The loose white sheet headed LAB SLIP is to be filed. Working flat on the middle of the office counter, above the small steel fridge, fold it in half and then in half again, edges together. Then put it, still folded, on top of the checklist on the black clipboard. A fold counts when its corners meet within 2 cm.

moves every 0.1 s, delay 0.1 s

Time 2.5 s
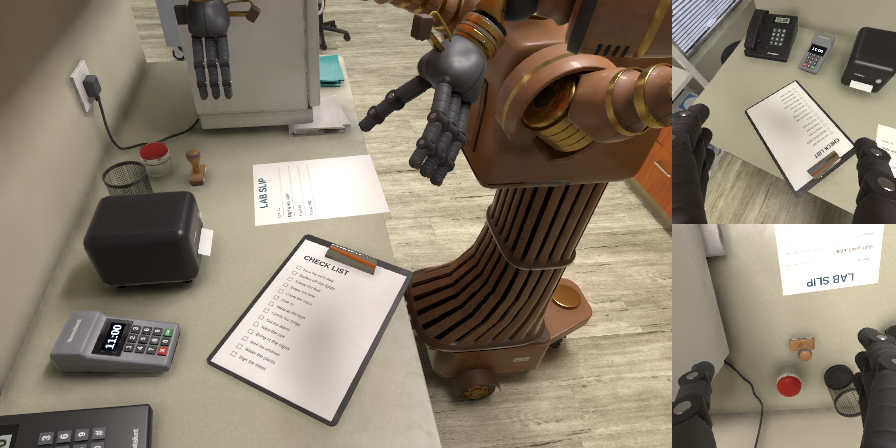C543 R437612473500600500508500400126t500425645i523574647m500574647r477574647e511576509 L515590377439568460457514589126t500576645i523426647m500426647r477426647e629557365

hold
Lt500492504i500504502m500504502r500504502
Lt500462511i500514506m500514506r500514506
Lt500429507i500537510m500537510r500537510
Lt500404490i500558507m500558507r500558507
Lt500412476i500546504m500546504r500546504
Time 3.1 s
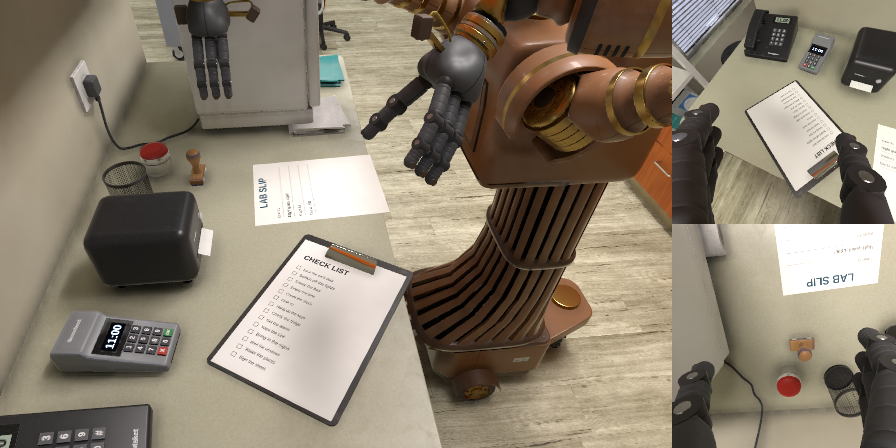C543 R437612473500600500508500400126t500425645i523574647m500574647r477574647e511576509 L515590377439568460457514589047t500521656i523457656m500457656r477457656e629557365

hold
hold
Lt500480486i500506500m500513499r500506500
Lt500486489i500507499m500516500r500507499
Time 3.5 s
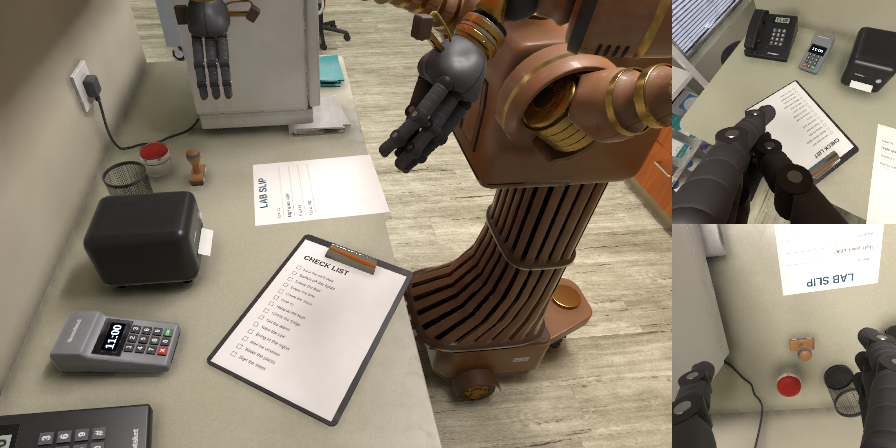C543 R437612473500600500508500400126t500425645i523574647m500574647r477574647e511576509 L515590377439568460457514589000t500477642i523484656m500467657r477484656e629557365

Rt500507503i500496502m500496502r500496502
Rt500532510i500481507m500481507r500481507 Lt500487489m500516499
Rt500566508i500458510m500458510r500458510 Lt500485486m500514500
Rt500592493i500447508m500447508r500447508 Li500501500m500512500r500501500
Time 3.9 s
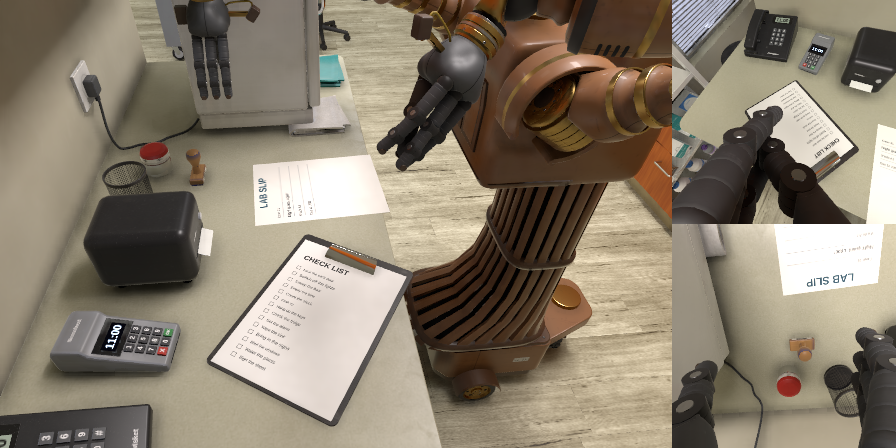C543 R437612473500600500508500400092t500448653i523558653m500558653r477558653e511576509 L515590377439568460457514589000t500479642i523490655m500467658r477490655e629557365

Rt500592475i500451502m500451502r500451502 Lm500513500
Ri500469499m500469499r500469499 Lt500484484m500513500
Rt500536479 Lm500511500
Rt500525483 Lt500486486
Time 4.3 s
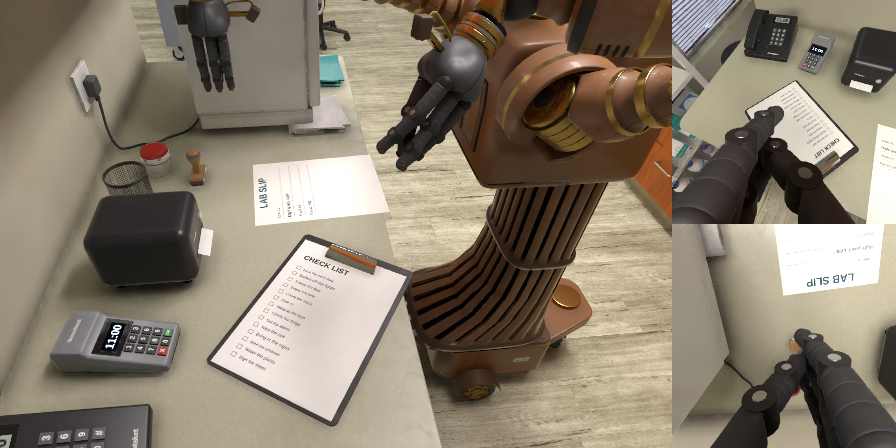C543 R437612473500600500508500400000t500518644i523513656m500528658r477513656e511576509 L515590377439568460457514589000t500479641i523491655m500466658r477491655e629557365

Rt500520485m500483499 Lt500484484m500510500
R500498500t500518486m500480498 L500499500t500484485
R500496500t500516486m500480498e500496500 L500496500t500488488m500509500e500496500
R500493500t500515486e502487500 L500492500t500489489e500492500
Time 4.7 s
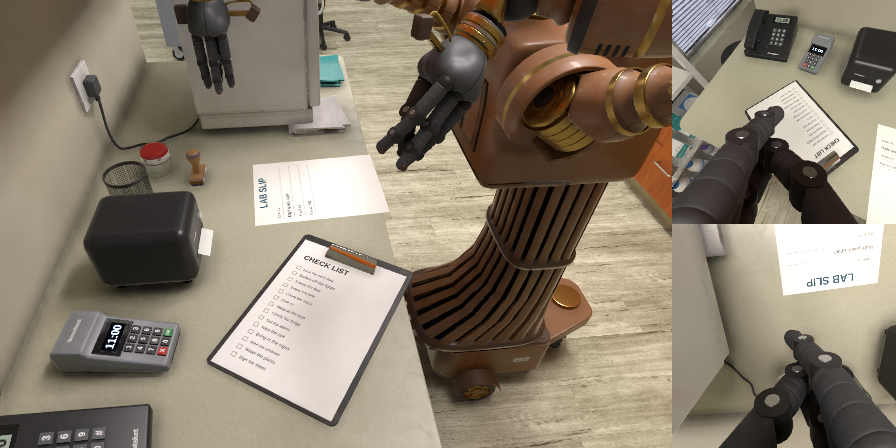C543 R437611473500600500508500400000t500520643i523510656m500532658r477510656e511576509 L515590377439568460457514589000t500479641i523491655m500466658r477491655e629556366

R501487500t500517485e501485500 L501487500e500488499
R501484500t500517484m500482499e500484500 L501484501m500508500e500485499
R500480500t500518483m500486499e500481500 L501481501t500489490e500481499
R500478500m500483499e499481500 L500478500m500507500e500478501
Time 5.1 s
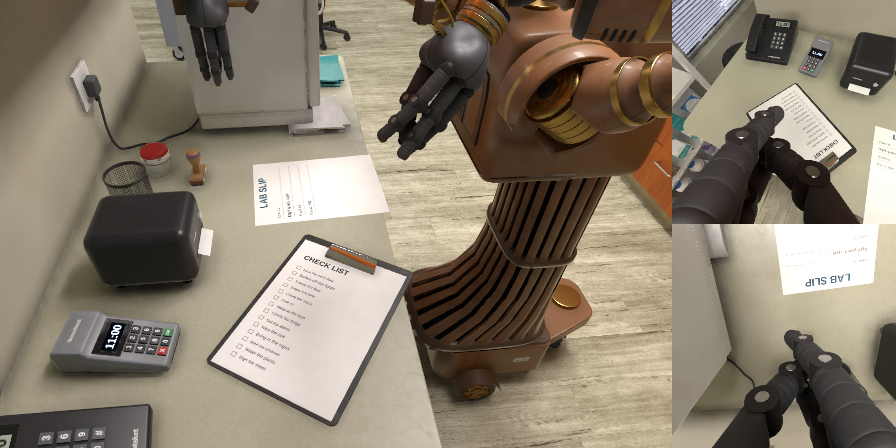C543 R437604473500600500508500400000t500520642i523510656m500531658r477510656e511569509 L515582377439568460457514589000t500480640i523491655m500466658r477491655e629549365

R500475501t500515485e496488500 L500475500e502475505
R500473501t500514485m500483499e495490500 L500473500t500490491m500506499e503473508
R500475501t500516483e498484500 L501475501m500506499e502475505
R500478500t500515484m500485499e500478500 L501478501t500490491m500507499e500479500
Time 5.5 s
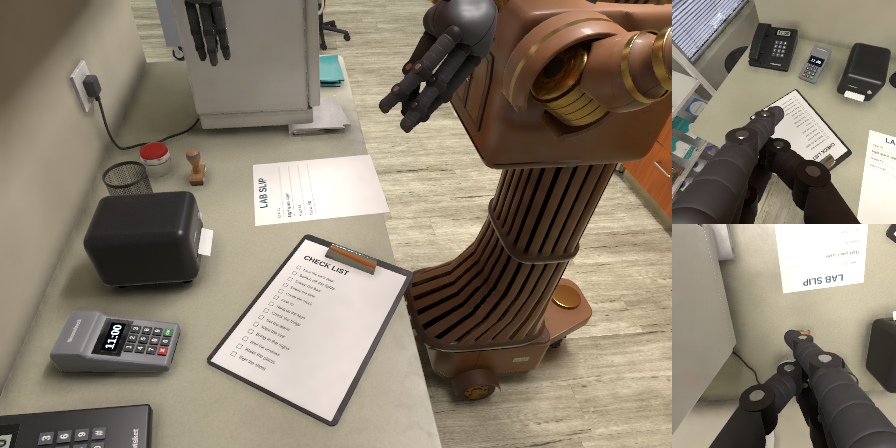C543 R437594473500600500508500400000t500518642i523510656m500530658r477510656e510562509 L515572377439568460457514589000t500481641i523491655m500466658r477491655e630537368

R500478499t500516484e500478500 L500478500t500488490m500508498e500479499
R500478499t500516483m500493500e500478500 L500478499t500486489m500508498e500479499
R500478500t500516484m500487499e500477500 L500478500t500489492m500505498e500479499
R500478500t500516484m500493500e501477500 L500478500t500490492m500508498e500479500
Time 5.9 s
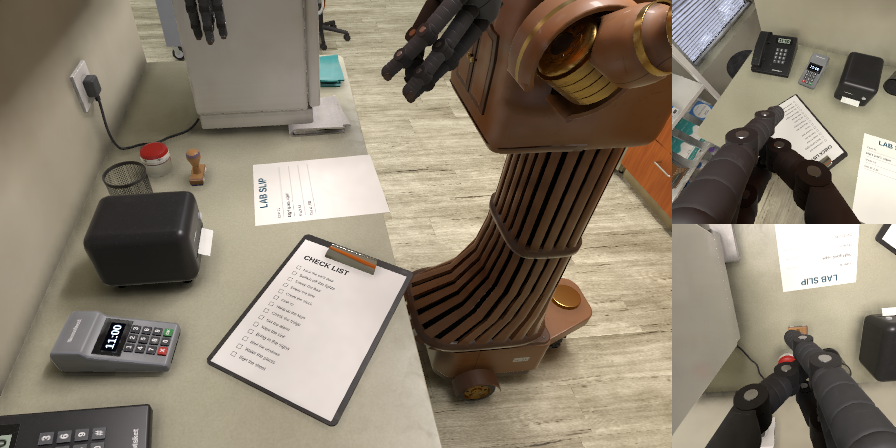C543 R437584473500600500508500400000t500517641i523510656m500530658r477510656e510553509 L515563377439568460457514589000t500478639i523491655m500468657r477491655e630528367

R500500500m500487499 L500500500m500511498
Rt500514486m500493500 L500498499t500491492m500511499
Rt500514487m500487499 Lt500493493
Rt500514488m500493500 Lt500492493
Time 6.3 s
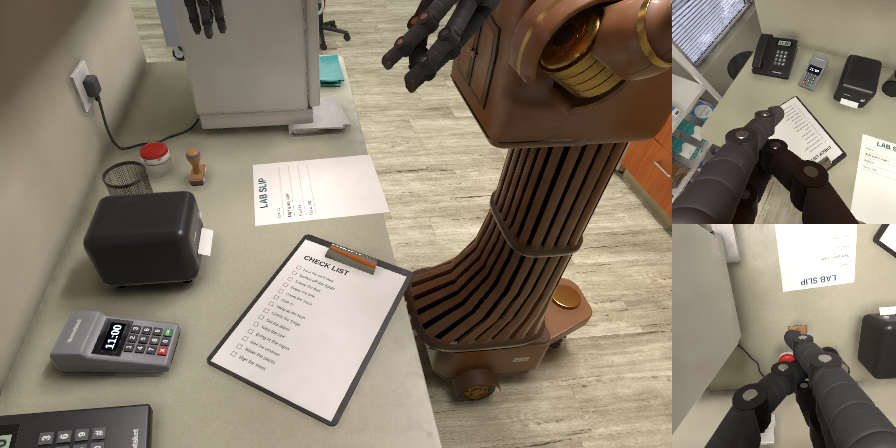C543 R437584473500600500508500400000t500516641i523510656m500529658r477510656e510553509 L515562377439568460457514589000t500476637i523491655m500468656r477491655e630528367

R501499501 Lt500492492
Rm500493500 Lt500493493m500511500
Rt500514488m500493500 Lt500492492
Rt500514489m500494500 L499500500501499500500m500511500
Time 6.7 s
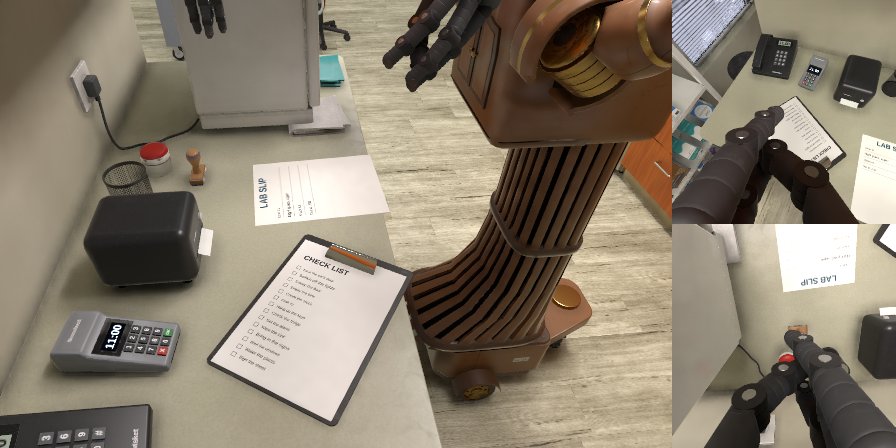C543 R437584473500600500508500400000t500517641i523510656m500529658r477510656e510553509 L515562377439568460457514589000t500476637i523491655m500468656r477491655e630528367

Rt500516487m500488498 L499500500502499501500t500490490m500510500
Rt500513489m500494499 L498500500504498502500t500493493m500512499
Rm500488498 L497500499506497503500t500492493m500510500
Rt500513489 L496501498507496503500t500492493m500512499
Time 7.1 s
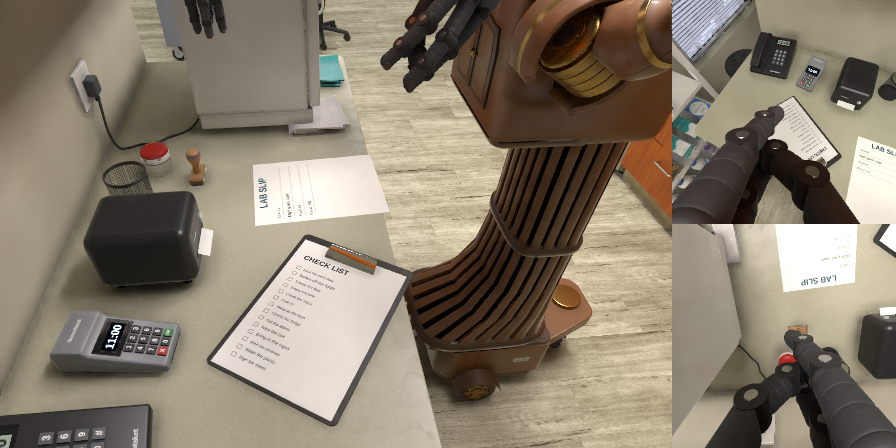C543 R437584473500600500508500400000t500520639i523510656m500530657r477510656e510553509 L514562377438569463454507589000t500477637i523491655m500468657r477491655e629530366

L495502497508495503500t500493493
Rt500511490m500487499 L494502498510495504500t500492493m500511499
Rt500514488 L493502498511494505500t500492494m500510499
Rt500512489 L493503497513492505500t500491492m500511499
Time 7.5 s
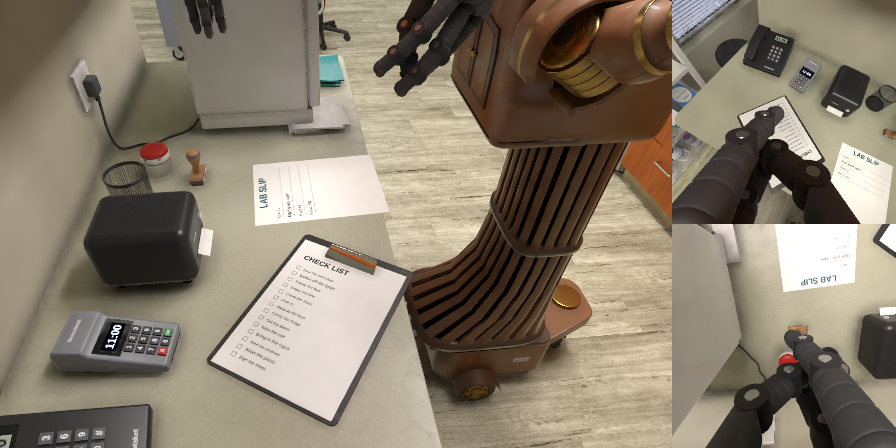C543 R437584473500600500508500400000t500521638i523510656m500530657r477510656e510553509 L511563376437570468447491585000t500477637i523491655m500468656r477491655e625535360

Rt500510490m500487500 L492505496514491504500t500493493m500509500
Rt500511489m500487499 L491506496515491504500t500492492m500512499
Rt500510491m500486499 L490506496517490505500t500490490m500510499
Rt500512490m500484498 L489507496518489505500t500492493m500511499
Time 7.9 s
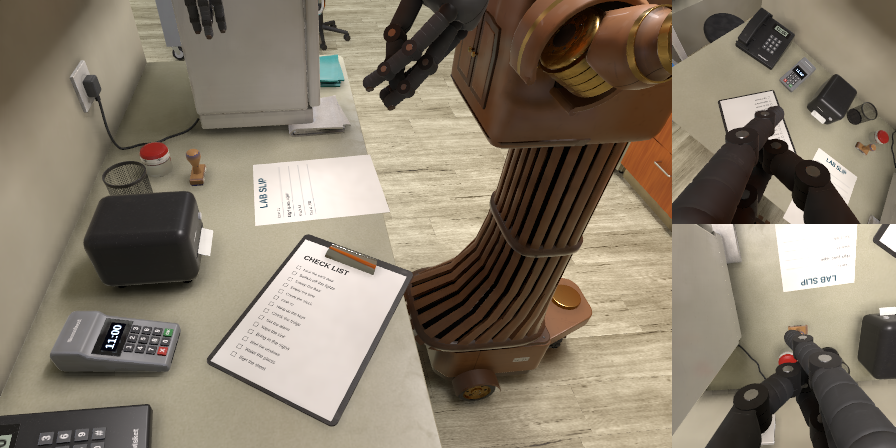C543 R437584473500600500508500400000t500518640i523510656m500532658r477510656e510553509 L507566375436573476438469572000t500476637i523491655m500468656r477491655e620543353

Rt500512491m500492499 L488509496519488504500m500510499
Rt500513490m500486498 L488511497521488503500
Rt500514490m500492498 L487512497522487503500t500493494
Rt500516487m500486497 L487513496522486502500t500492493e479532484
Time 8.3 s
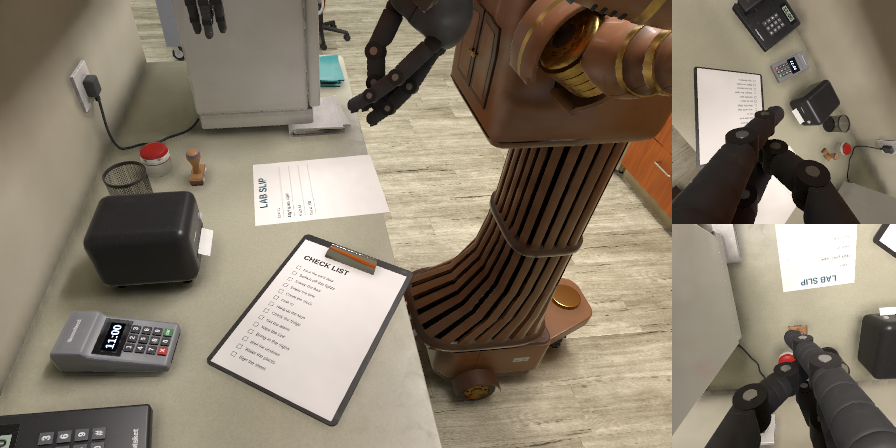C543 R437584473500600500508500400000t500518640i523510656m500531658r477510656e510553509 L501570373436576488429446545000t500476637i523491655m500468656r477491655e612555346

Rt500512492e499499500 L486515496523485501500t500493494
Rt500510493m500487497 L486517498524485500500t500491492m500510500e478534488
Rt500510492m500487498 L485519499525484499500e478535491
Rt500508493 L485520500525484498500e476536493
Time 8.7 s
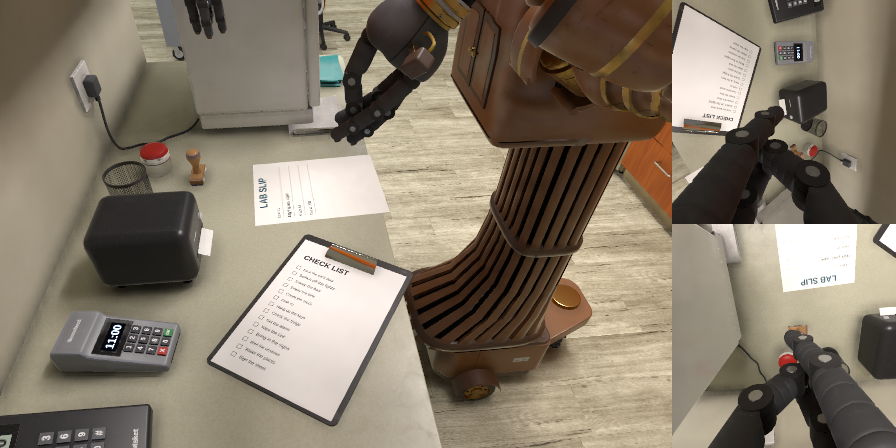C543 R437584473500600500508500400000t500523637i523510656m500531656r477510656e510552509 L495578373437578502422437505000t500476636i523491655m500467657r477491655e602570341

Rt500509492m500487499 L485522502525484496500t500494494m500512499e477537495
Rt500507493e498504500 L485524503525483495500t500493494e477537497
Rm500487500e497507500 L485525504525483494500t500492493m500511499e477538500
Rt500508491 L485526506525483493500e477539502
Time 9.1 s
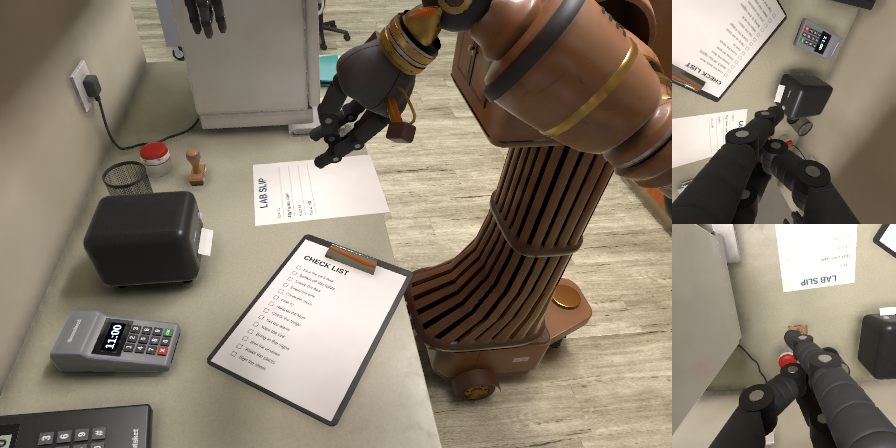C543 R437584473500600500508500400000t500523637i523510656m500532656r477510656e510552509 L488589374441579518422450463000t500476637i523491655m500468656r477491655e592587340

Rt500509491m500487500 L485527508525484491500t500491493m500512498e477539505
Rt500507493m500485499e499502500 L485528510525484490500t500493495m500511499e477538507
Rt500508493m500487499e497509500 L487528512524484489500m500510499e478537510
Rt500509492 L487528514523485488500t500492493e478537512
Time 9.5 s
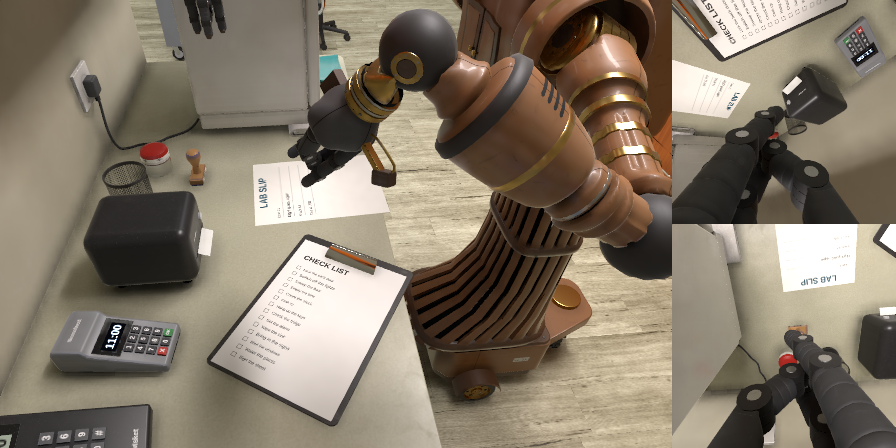C543 R437584473500600500508500400000t500522637i523510656m500531657r477510656e510552509 L481603380448577536432487428000t500476637i523491655m500468656r477491655e582604343

Rt500508493m500486498e499503500 L487528516522486487500t500490491e479536514
Rt500510492m500488498 L488528517521486486500t500494494
Rt500508493m500488498 L489527519521487486500t500493493m500511500
Rt500509493m500488499 L490526520520488486500
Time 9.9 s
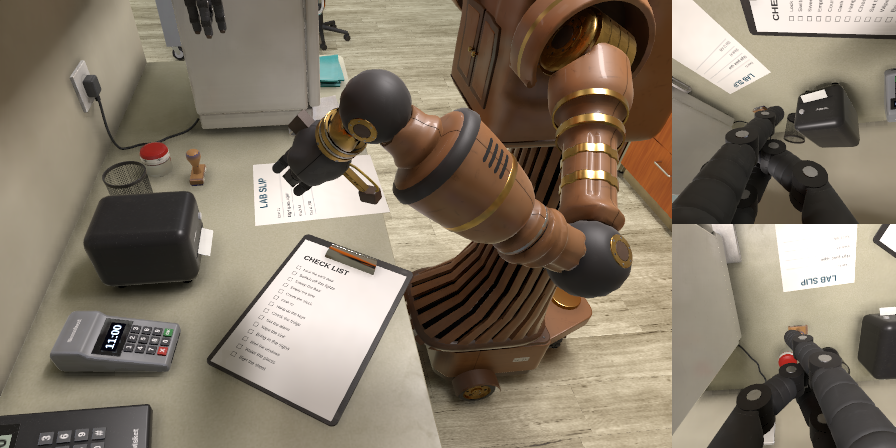C543 R437584473500600500508500400000t500523637i523510656m500531656r477510656e510552509 L476615388455574551449526418000t500475636i523491655m500467656r477491655e573619350

Rt500507494 L492526521518489485500t500494494
Rt500507493 L492524522517490484500t500494495
Rt500508493m500484498 L493522523516490484500t500492493m500513498
Rt500509492m500487499 L493521523515491485500t500492493m500511499
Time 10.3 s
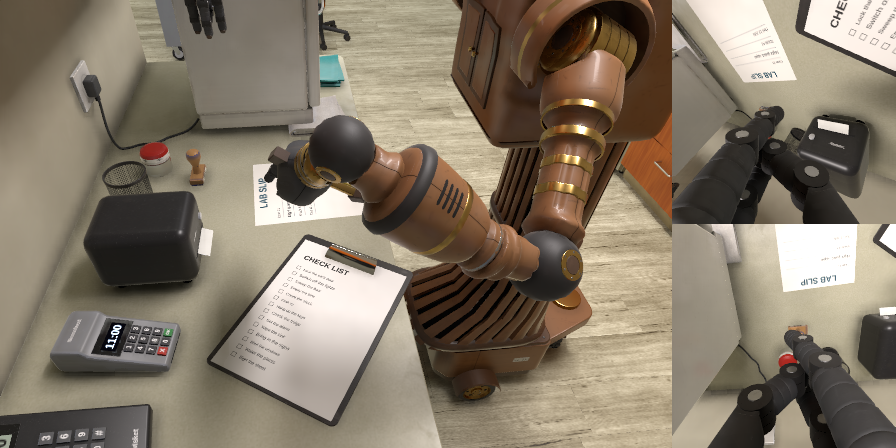C543 R437584473500600500508500400000t500523637i523510656m500531656r477510656e511551509 L473624397463569562469554421000t500476637i523491655m500467656r477491655e566631359

Rt500507493m500487500 L495520522513493486500t500494495
Rm500488500 L496518521512494487500t500494495
Rt500509491 L497516521511494487500t500492494m500511499
Rm500486499 L497514520510495487500t500494495
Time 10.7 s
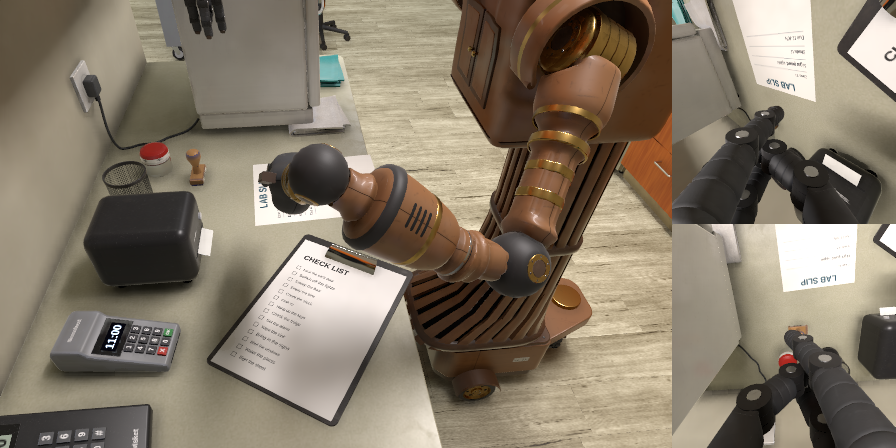C543 R437584473500600500508500400000t500523637i523510656m500532657r477510656e511551509 L471633407471564571491572431000t500475636i523491655m500467656r477491655e562640368

Rt500508493 L497512519508495489500
Rt500508493m500486498 L498510517507496490500t500493493
Rt500510492 L500508515507497491500t500495495
Rt500510493m500486498 L500507512506498493500t500493493m500511500
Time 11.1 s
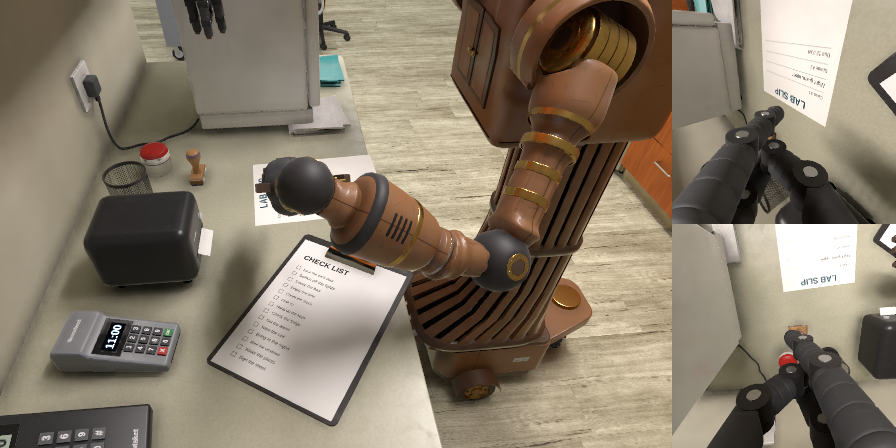C543 R437584473500600500508500400000t500523637i523510656m500531657r477510656e511551509 L470638414476560577507580440000t500475636i523491655m500467656r477491655e559645374

Rt500508494m500485498 L499506510504498494500t500493494
Rm500487498 L499504508503499495500
Rt500508493m500487499 L500502506502499497500m500512499
Rt500510490 Lt500494495m500511499
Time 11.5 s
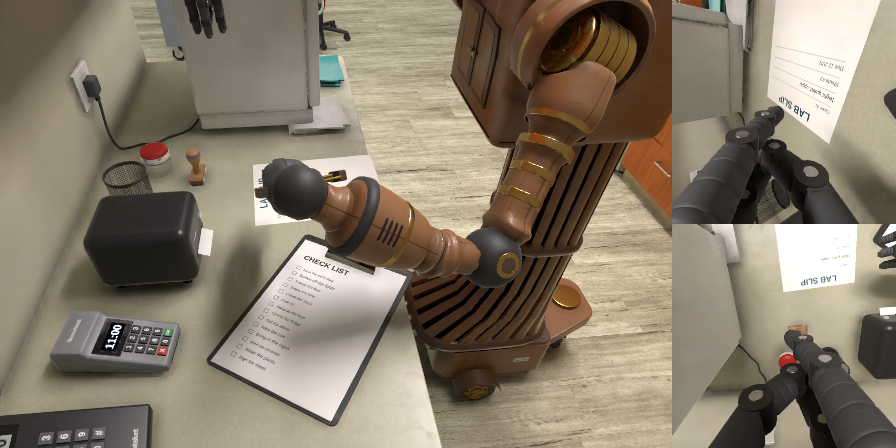C543 R437584473500600500508500400000t500524637i523510656m500531656r477510656e511551509 L470640418479557579514582445000t500475636i523491655m500467656r477491655e558647378

Rt500507493 L501500501m500512499
Rt500508493m500483498 Lt500492494m500511499
Rt500508493m500486499
Rt500507494 Lt500494495
R498500499498500500500e494513500 Lt500493494m500511498
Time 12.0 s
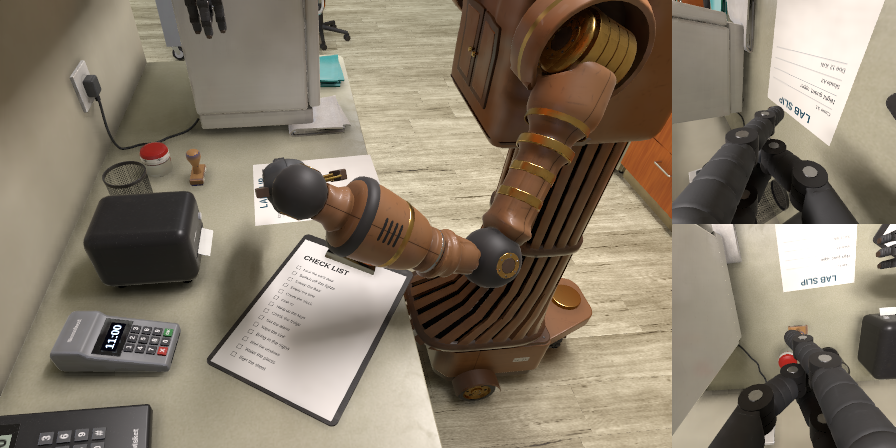C543 R437584473500600500508500400000t500524636i523510656m500532656r477510656e511551509 L470640418479557579515582445000t500475636i523491655m500467656r477491655e558647378

R491502496494502502500t500508493e488531503 Lt500495496
R485506495490503504500m500487498e486538505 Lm500511499
R484508495488503505500t500507495m500483497 Lt500495496m500512499
R484507494488504505500m500486498 Lt500495495m500512500
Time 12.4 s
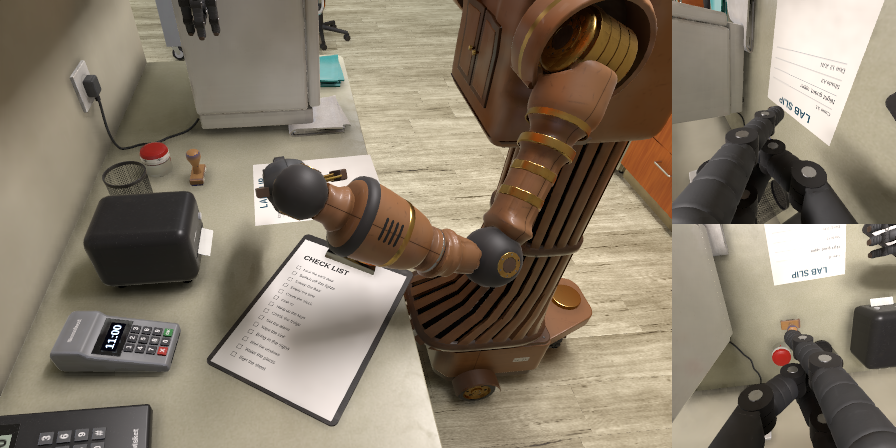C543 R433586471496599489506490401000t500524636i523510656m500532656r477510656e505565511 L470640418479557579515582445000t500474636i523491655m500467655r477491655e558647378

R484506493488504505500t500508493m500487499 Lm500512500
R486505493489503504500
R492503496493501503500t500506494 Lm500511500
hold
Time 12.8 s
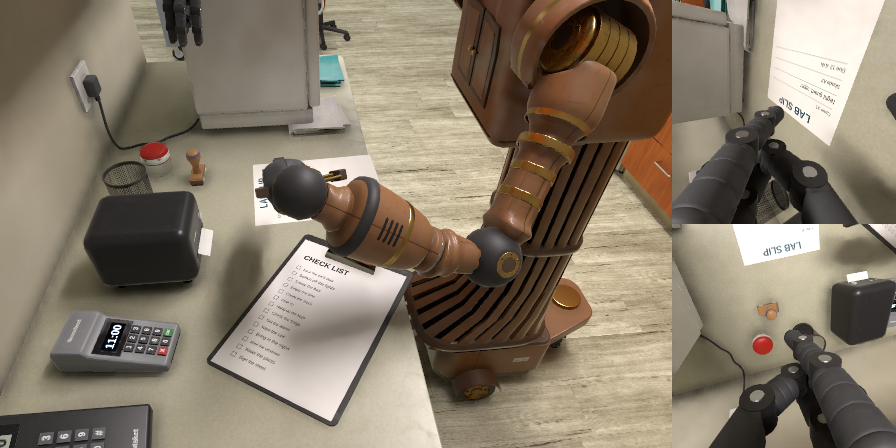C543 R426588468488596474502474403000t500525636i523510656m500532656r477510656e503572513 L470640418479557579514582445000t500475636i523491655m500467656r477491655e558647378

R501500500500500500500
Rt500507494m500487500 Lm500511499
R501499500t500507493 Lm500512499
R500500500t500508493 L500500500m500513498
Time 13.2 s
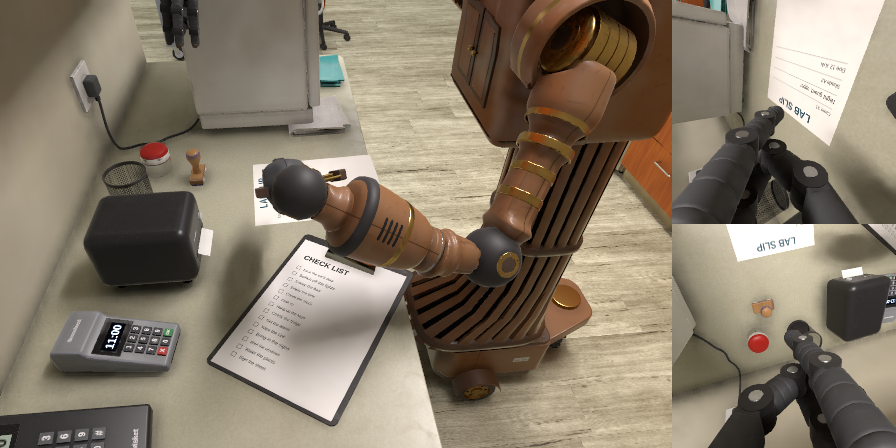C543 R426588468488596473502473404000t500524636i523510656m500533657r477510656e503573513 L470640418479557579514582445000t500475636i523491655m500467656r477491655e558647378

Rt500506494m500484498 Lm500512499
Rt500507494m500486498e499503499 Lt500494495m500511499e501496501
Rt500509493m500484498e499504499 Le503493502
R501500500t500509493m500484497e499503499 Le503493502
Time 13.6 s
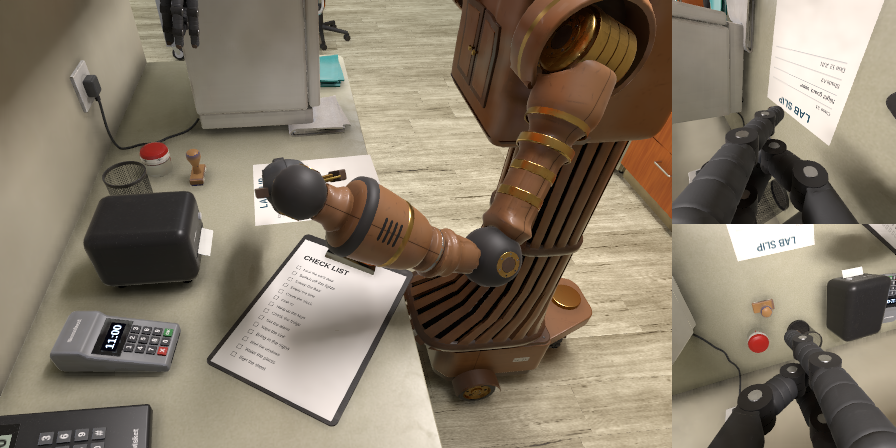C543 R426588468488596473502473404000t500524637i523510656m500531656r477510656e503573513 L470640418479557579515582445000t500475636i523491655m500467656r477491655e559645378

Rt500507494m500487499e500503499 Le503493502
Re500502498 Lm500511500e504491503
Rt500508493m500487500e500501498 Lt500495494e505490503
Rt500506494e500501498 L501501500e505489504
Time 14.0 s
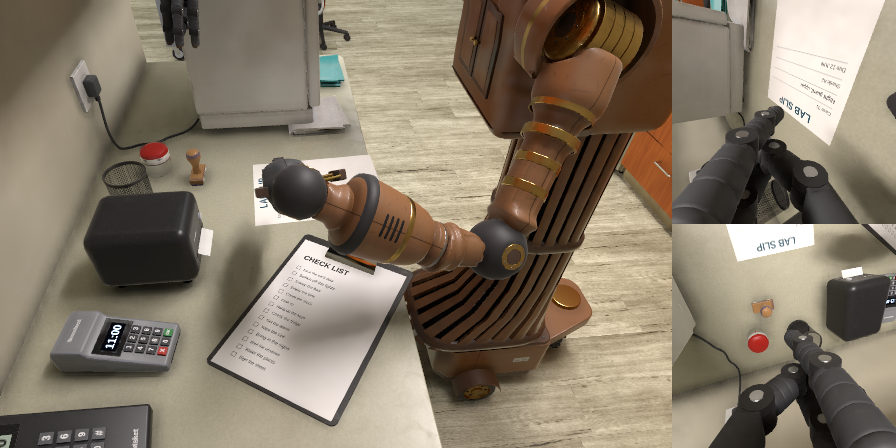C543 R426588468488596473502473404000t500524636i523510656m500533656r477510656e503574512 L470640418479557579515582445000t500475636i523491655m500467656r477491655e560641379

Rt500507494m500486499e501501498 Lm500513499e505488504
Rm500484498e501500498 Lm500511499e505487504
Rt500508493m500486498e502499499 Lm500512499e504486505
Rt500507494e502498499 Lt500493495m500510499e504485505
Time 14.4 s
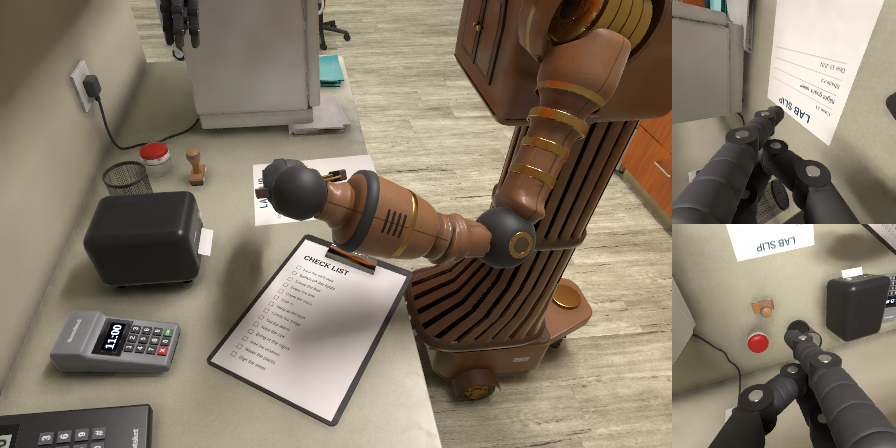C543 R426588468488596473502473404000t500524637i523510656m500532656r477510656e503573511 L470640418479557579514582445000t500476636i523491655m500468656r477491655e563636381

Rt500508493m500483497e502497499 Le504485505
Rt500508494m500487499e503497499 Lt500491493e504485505
Rt500507494e503496499 Lt500494495e503485505
Rt500507493e503496499 Lt500493495e503485505
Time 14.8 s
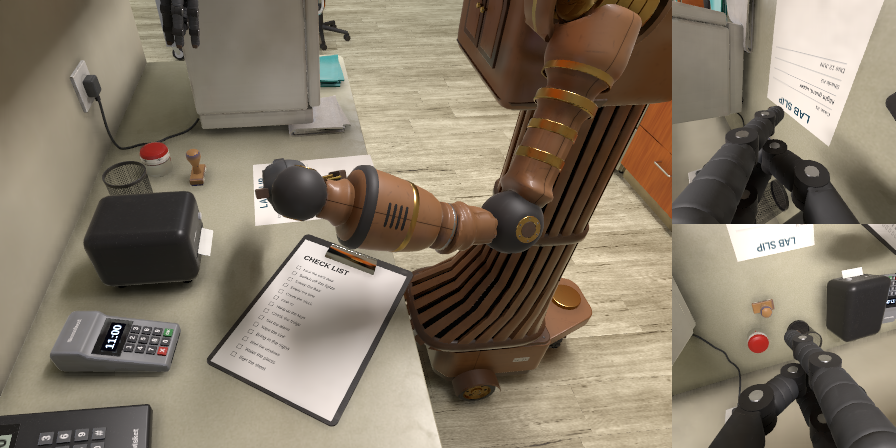C543 R426588468488596473502473404000t500525636i523510656m500532656r477510656e504572511 L470640418479557579514582445000t500475636i523491655m500467656r477491655e565629383

Rt500507493e503495499 Lt500493494m500511499e503485505
Rt500506494e503495499 Lt500493494e502484505
Rt500508493e504494499 Lt500494495e502484505
Rt500506495e504494499 Lt500493495e502484505
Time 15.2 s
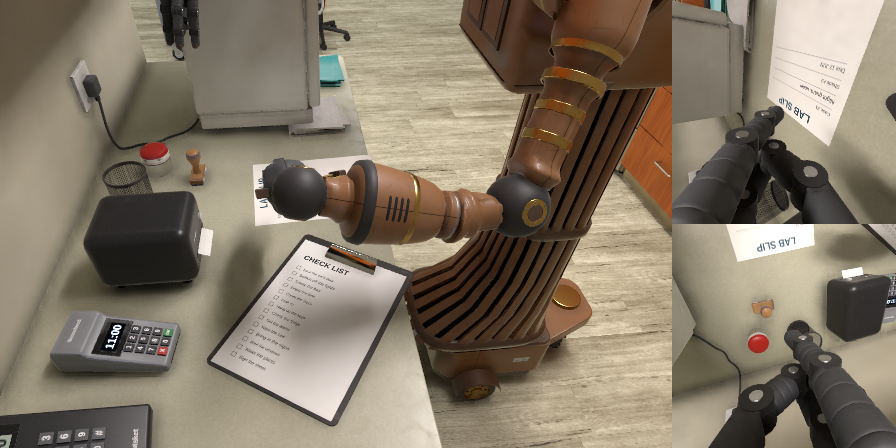C543 R426588468488596473502473404000t500524636i523510656m500532656r477510656e506569511 L470640418479557579514582445000t500475636i523491655m500467656r477491655e566622386

Re504493500 Le501484505
Rt500508494e504493500 Lt500491492m500511498e501484505
Rt500507494m500487498e504492500 Lt500494495m500511499e501484505
Rt500510492e504492500 L500499500t500494495m500512499e500483505
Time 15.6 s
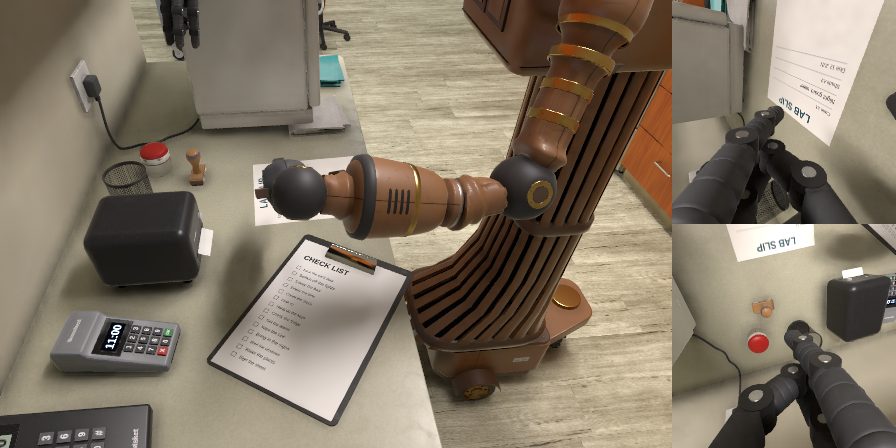C543 R426588468488596473502473404000t500525636i523510656m500532656r477510656e507566510 L470640418479557579514582445000t500474636i523491655m500466655r477491655e566615388

Rt500507495e504491500 Le500483505
Rt500507495m500486499e504492500 Lt500495495m500512500e500485505
R500499500t500505495m500486499e503494500 L501499500t500495494e500488503
Rt500506494e502496500 Le500491502
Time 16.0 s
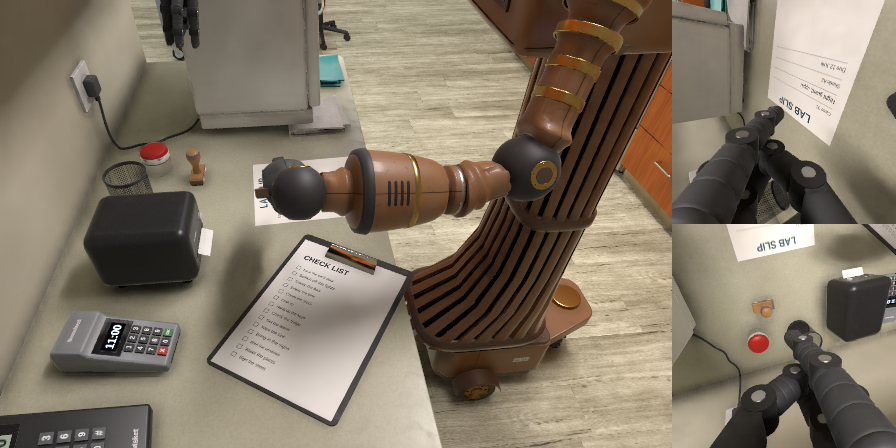C543 R426588468488596473502473404000t500526636i523510656m500533656r477510656e509562510 L470640418479557579515582445000t500474636i523491655m500466656r477491655e566608390

Rm500486499e502496500 Le500493502
R500498500m500486500 Lt500494495
hold
Rm500486499e501499500 Lm500511499e499498501
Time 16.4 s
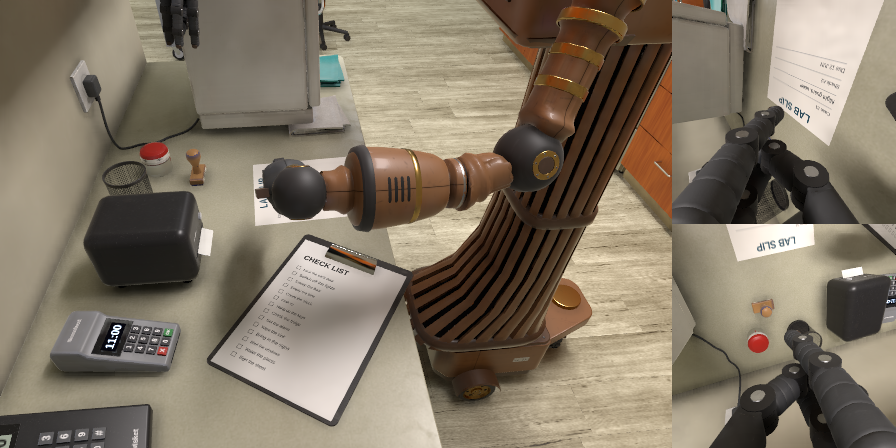C543 R426588468488596473502473404000t500525636i523510656m500533656r477510656e509561510 L470640418479557579515582445000t500475636i523491655m500467656r477491655e566607390

Lt500493495
Rm500485498
Rt500506495m500486498 Lt500494495
Rt500507494 Lt500494495
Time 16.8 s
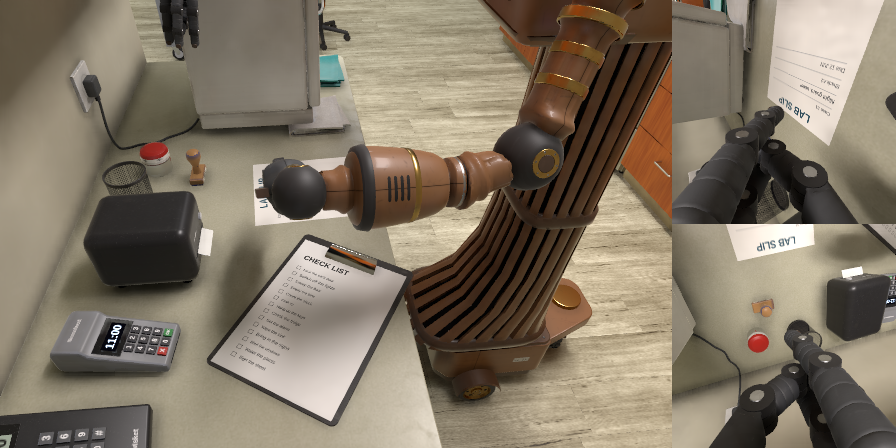C543 R426588468488596473502473404000t500525636i523510656m500532656r477510656e509561510 L470640418479557579515582444000t500474636i523491655m500466656r477491655e566606391

Rt500506495 Lm500512499
R504495504495502502500t500507494m500487499
R510489509488504504500 Lm500512498
R516486513485505504500m500486500
R520484516484505504500t500506493m500486500
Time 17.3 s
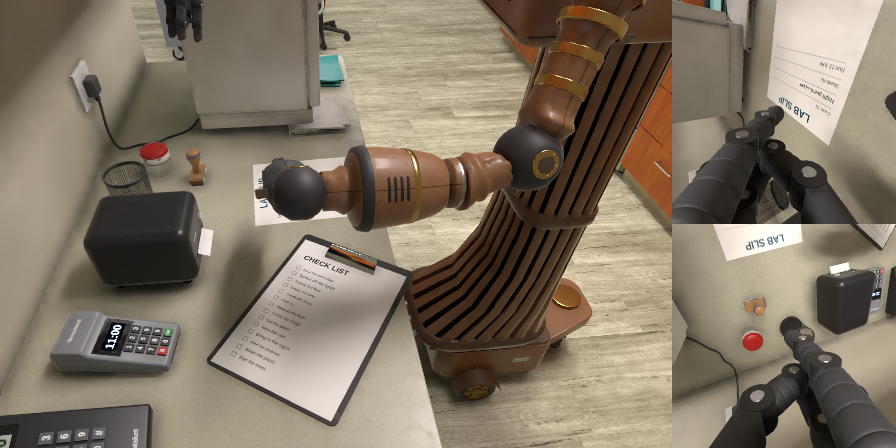C543 R431583471480589458498457410000t500525636i523510656m500533656r477510656e514572513 L470640418479557579515582445000t500474636i523491655m500467655r477491655e566606391

R524483517484505504500t500506494 Lm500512499
R528482518483505504500t500507494
R534482519483505504500m500483498 Lt500494495m500512500
R541482520484504503500t500508493m500486498
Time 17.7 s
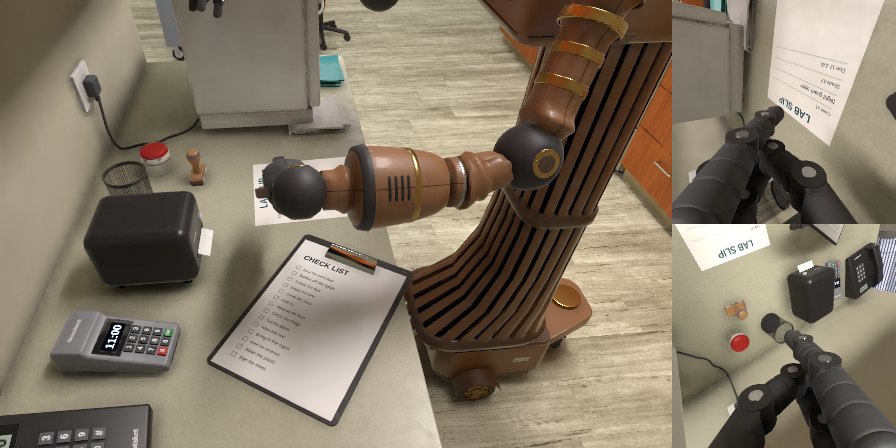C543 R442576478471576442496438422000t500524637i523510656m500533657r477510656e523588518 L470640418479557579515582445000t500474636i523491655m500466655r477491655e566606391

R545484520485503502500t500507494m500484497 Lm500512500
R548488518486503502500t500508494m500483497
R549495516487502500500t500508494m500487499
R549503514489501499500t500507494 Lm500512499
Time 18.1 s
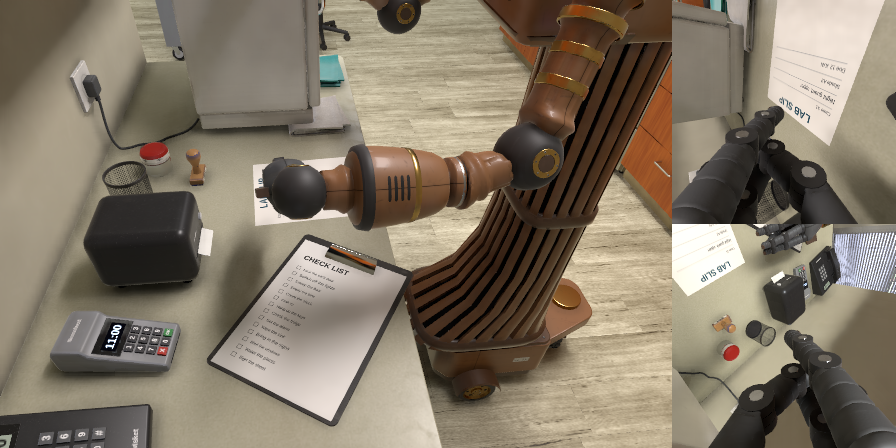C543 R462571485465561429495423437000t500525636i523510656m500532656r477510656e536602525 L470640418479557579514582445000t500474636i523491655m500466656r477491655e566606391

R548512512491501498500t500506494
R547518510492501496500t500507493 Lt500494495
R546523509493500495500t500505495
R544527507494500495500
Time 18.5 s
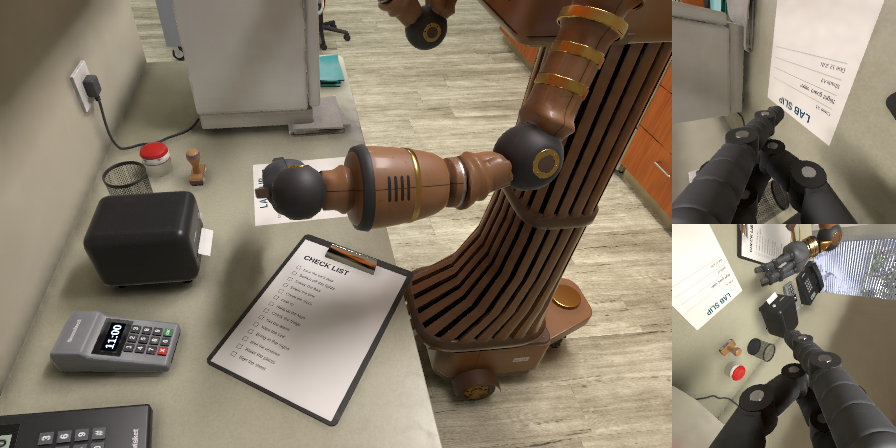C543 R483578490466553422490416447000t500525636i523510656m500533656r477510656e556614533 L470640418479557579515582445000t500474636i523491655m500466656r477491655e566606391

R541532505495500494500
R538535503495500493500t500508494
R535538501495500493500t500507494
R532540500494500494500t500506495 Lm500512498
